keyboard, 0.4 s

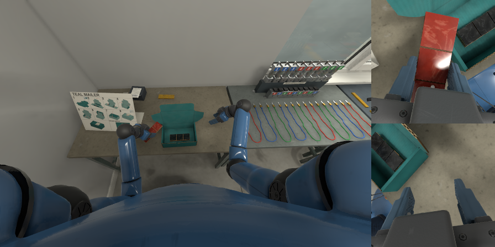R 186 687 463, -52 83 20, 53 13 84, 64. L -222 695 367, 24 87 44, 77 10 -63, 49. Base. Camera 858, 0 85 53, 100 0 0

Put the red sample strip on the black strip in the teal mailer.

R> a16 r16 w15 i4 q14 j5 L> d57 f21 w11 k3 e16 j2 x10
